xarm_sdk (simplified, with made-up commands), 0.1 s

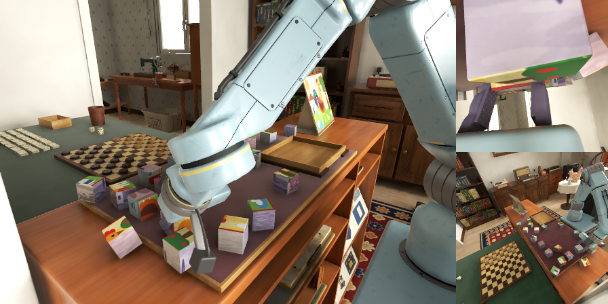R 441 385 46, 60 -12 -79, 19 98 0, 39. Base. Camera 123 633 309, 58 -74 -34, -78 -62 0
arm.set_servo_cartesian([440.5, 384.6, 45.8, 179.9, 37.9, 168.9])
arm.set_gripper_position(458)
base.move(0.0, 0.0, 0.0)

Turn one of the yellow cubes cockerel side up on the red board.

arm.set_servo_cartesian([440.3, 384.1, 61.0, 179.6, 37.5, 168.7])
arm.set_gripper_position(342)
